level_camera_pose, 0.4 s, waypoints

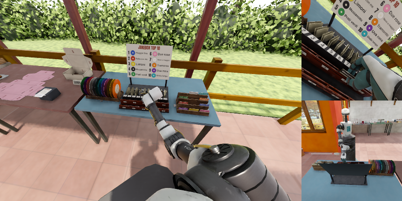R 37 599 606, 2 99 10, 7 -10 99, 13, tips 15 33 125, 23 60 125, 7 61 125, -10 40 66, -21 39 60. Base. Head -32 43. Camera 680, 1 70 71, 100 -1 0
R509650402502599510507490599013t500500500i500500500m500500500r500500500l500500500 B500500500 E500500

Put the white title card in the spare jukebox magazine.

R519641404502599510508490599013i500501500m500499500
